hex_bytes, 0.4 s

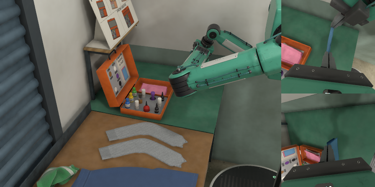R 300 847 1614, -38 91 17, 91 40 -8, 2. L 279 845 1485, 1 79 61, 99 7 -11, 2. Base. Camera 999, -2 55 83, 100 3 0

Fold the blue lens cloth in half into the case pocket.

6365D986583E708621FFF6BC6D26C08B27C264FFFF800800800
